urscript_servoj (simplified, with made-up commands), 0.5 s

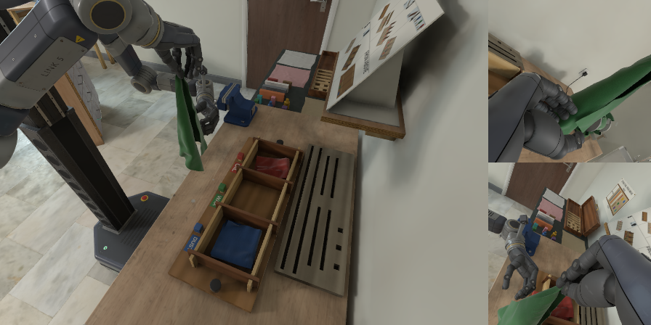R joints 20 90 -53 64 106 -85 -32, 538 -3 460, -5 22 -97, 17 96 21, 0, tips 12 44 124, 23 46 124, 4 52 127, -12 47 121, -28 49 109. L joints 59 22 -63 80 113 -61 1, 498 73 250, -17 -98 6, -99 17 0, 25, tips 15 -27 125, 21 -67 126, 4 -67 125, -12 -67 122, -28 -69 109. Torso joints 740. Base. Camera 851 -439 720, -23 64 -74, 94 35 1
right: servoj([0.3551, 1.5766, -0.9254, 1.1121, 1.8465, -1.4906, -0.5517])
right: rq_move(255)
right: set_thumb([0.012, 0.044, 0.124])
right: set_index([0.023, 0.046, 0.124])
right: set_middle([0.004, 0.052, 0.127])
right: set_ring([-0.012, 0.047, 0.121])
right: set_little([-0.028, 0.049, 0.109])
left: servoj([1.0357, 0.3915, -1.0937, 1.4027, 1.9652, -1.0636, 0.0252])
left: rq_move(189)
left: set_thumb([0.015, -0.027, 0.125])
left: set_index([0.021, -0.067, 0.126])
left: set_middle([0.004, -0.067, 0.125])
left: set_ring([-0.012, -0.067, 0.122])
left: set_little([-0.028, -0.069, 0.109])
set_torso([0.740])
set_base([0.000, 0.000, 0.0000])

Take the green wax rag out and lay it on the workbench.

right: rq_move(254)
right: set_thumb([0.017, 0.064, 0.115])
right: set_index([0.020, 0.038, 0.120])
right: set_middle([0.004, 0.043, 0.123])
left: servoj([1.0331, 0.3650, -1.1071, 1.4322, 1.9323, -1.0392, 0.0334])
left: rq_move(188)
left: set_thumb([0.015, -0.026, 0.125])
